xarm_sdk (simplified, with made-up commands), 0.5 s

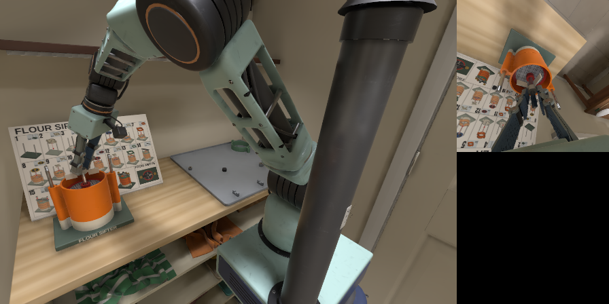R 489 348 205, 31 31 -90, -70 71 0, 21. Base. Camera -167 374 499, 70 -59 -40, -63 -78 6
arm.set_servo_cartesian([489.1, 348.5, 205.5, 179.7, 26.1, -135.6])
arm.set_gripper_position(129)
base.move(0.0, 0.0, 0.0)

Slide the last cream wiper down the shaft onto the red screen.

arm.set_servo_cartesian([489.0, 347.5, 170.6, 180.2, 26.3, -135.8])
arm.set_gripper_position(4)
base.move(-0.1, -0.1, 0.0)
